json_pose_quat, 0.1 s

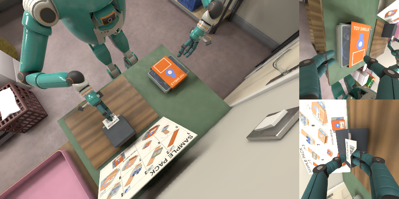R 561 -318 94, 86 0 -51, -51 1 -86, 13, tips 0 -15 146, 12 15 146, -12 15 147. L 543 200 104, 2 -64 -77, 1 -77 64, 70, tips 0 44 145, 12 -43 146, -12 -43 147. Base. Camera 800 -234 759, -26 18 -95, 65 76 -4
{"right": {"position": [0.561, -0.318, 0.094], "rotation": [0.350, -0.613, 0.617, -0.348], "gripper": 0.013, "thumb": [0.000, -0.015, 0.146], "index": [0.012, 0.015, 0.146], "middle": [-0.012, 0.015, 0.147]}, "left": {"position": [0.543, 0.200, 0.104], "rotation": [0.342, 0.940, 0.007, 0.006], "gripper": 0.070, "thumb": [0.000, 0.044, 0.145], "index": [0.012, -0.043, 0.146], "middle": [-0.012, -0.043, 0.147]}, "base": [0.000, 0.000, 0.000]}

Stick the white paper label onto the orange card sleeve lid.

{"right": {"gripper": 0.009, "index": [0.012, 0.011, 0.146], "middle": [-0.012, 0.011, 0.146]}, "left": {"gripper": 0.071, "thumb": [0.000, 0.044, 0.146], "index": [0.012, -0.043, 0.147], "middle": [-0.012, -0.042, 0.146]}}
